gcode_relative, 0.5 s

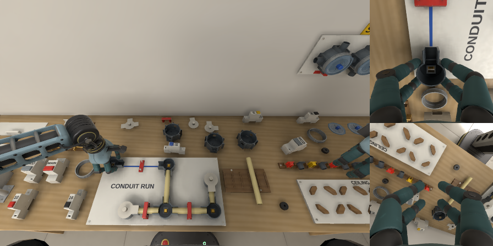R 299 -443 1072, 0 1 -100, -48 87 1, 22, tips 18 -19 131, 19 19 131, -19 19 131, -19 -19 131. L 381 283 898, 1 1 -100, -100 2 -1, 32, tips 19 23 131, 19 -25 131, -19 -24 131, -19 23 131. Base. Head 0 52. Camera 127 -1 1476, 61 0 -79, 0 -100 0

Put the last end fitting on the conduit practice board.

T1 G91 G1 X0.0 Y0.0 Z0.0 A0.0 B0.0 C0.0 S21.2
T2 G91 G1 X-0.2 Y-0.6 Z-10.4 A0.0 B-0.2 C0.1 S16.6
